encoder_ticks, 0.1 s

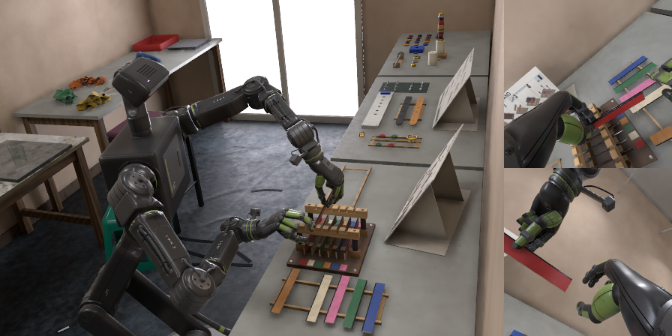R joints 47 41 -86 124 -53 -97 92, 498 -170 213, 88 -22 -42, 40 -12 91, 35, tips 15 21 124, 24 72 126, 7 72 125, -10 40 65, -22 39 59. L joints 107 11 -109 80 87 -62 56, 553 -21 222, -17 5 -98, -95 25 18, 0, tips 15 -40 124, 24 -54 126, 7 -54 125, -10 -43 56, -22 -41 51. Torso joints 419. Base. Camera 600 -1389 1051, -17 88 -45, 98 12 -13
2584,2519,1066,3459,1450,939,3092,35,15,21,124,24,72,126,7,72,125,-10,40,65,-22,39,59,3267,2176,811,2954,3039,1338,2686,0,15,-40,124,24,-54,126,7,-54,125,-10,-43,56,-22,-41,51,419,0,0,2048

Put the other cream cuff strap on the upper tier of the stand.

2574,2545,1103,3482,1570,963,3093,36,15,21,124,24,72,126,7,72,125,-10,40,65,-22,39,59,3272,2284,766,3126,2905,1397,2804,0,16,-51,120,23,-47,123,5,-49,123,-10,-43,56,-22,-41,51,420,0,0,2048
